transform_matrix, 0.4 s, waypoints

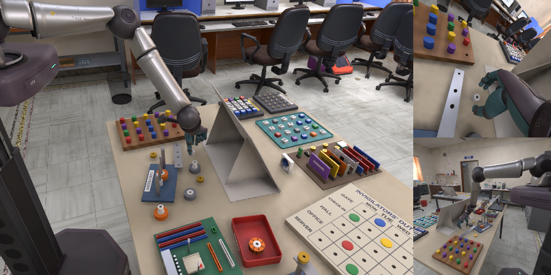R 563 215 41, 0 0 -100, 22 98 0, 48, tips 15 15 125, 24 78 125, 6 78 125, -10 40 66, -21 39 59. Camera 604 -729 749, 1 82 -57, 100 1 4
matrix: -0.976 0.217 0.002 0.563 0.217 0.976 -0.003 0.215 -0.002 -0.002 -1.000 0.041; gripper: 0.048; thumb: 0.015 0.015 0.125; index: 0.024 0.078 0.125; middle: 0.006 0.078 0.125; ring: -0.010 0.040 0.066; little: -0.021 0.039 0.059

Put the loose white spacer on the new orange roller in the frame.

matrix: -0.978 0.210 0.002 0.563 0.210 0.978 -0.003 0.213 -0.003 -0.003 -1.000 0.025; gripper: 0.039; thumb: 0.015 0.020 0.125; index: 0.024 0.073 0.125; middle: 0.006 0.073 0.125
